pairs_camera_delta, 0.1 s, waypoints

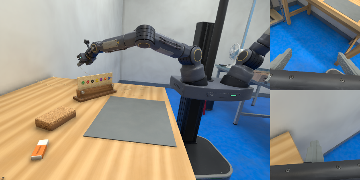R -380 -174 1042, -73 36 59, 55 -22 81, 0. L 638 -17 655, -74 65 -20, -54 -39 75, 110. Camera 1077, 7 -95 -31

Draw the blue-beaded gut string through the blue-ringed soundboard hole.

R: position x=-6 y=-3 z=+6 rotation rx=-0.4 ry=+0.0 rz=-0.2 | L: position x=+0 y=+0 z=+0 rotation rx=-0.1 ry=+0.0 rz=+0.0
